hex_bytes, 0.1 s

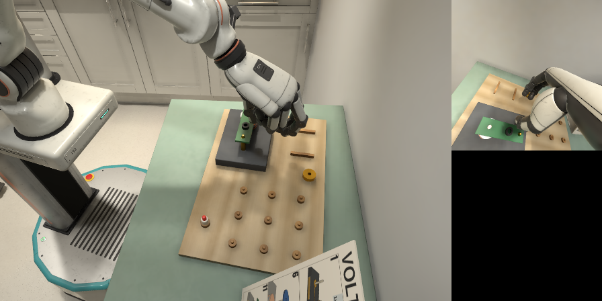R 78 535 530, 3 100 7, 92 0 -40, 58, tips 22 25 177, 33 104 178, 9 105 178, -14 57 93, -30 55 85. Camera 670, -4 77 64, 100 5 0

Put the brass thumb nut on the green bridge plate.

7D087E8047E17E0852AC6800826800800819800800826800800800800800800800
